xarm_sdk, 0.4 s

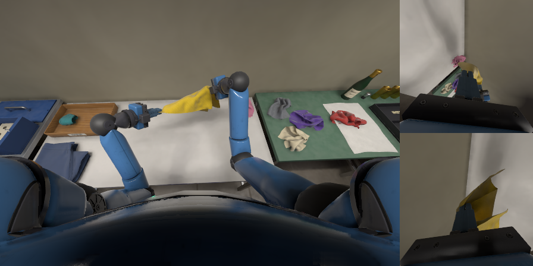R 630 -55 374, 59 38 -71, -66 -28 -70, 2. L 488 193 381, 67 -54 -51, 56 -10 83, 2. Base. Head 0 60. Camera 97 0 861, 50 0 -87, 0 -100 0
right.set_servo_cartesian([629.7, -54.6, 373.6, -135.6, 4.8, -62.0])
right.set_gripper_position(16)
left.set_servo_cartesian([488.0, 193.2, 381.3, 121.8, 13.5, 59.5])
left.set_gripper_position(16)
base.move(0.0, 0.0, 0.0)
head.move(0.0, 60.0)

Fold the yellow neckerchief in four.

right.set_servo_cartesian([631.4, -54.2, 379.1, -137.6, 0.1, -58.3])
right.set_gripper_position(31)
left.set_servo_cartesian([485.1, 193.7, 376.3, 122.4, 6.1, 50.5])
left.set_gripper_position(3)
base.move(0.0, 0.1, 0.0)
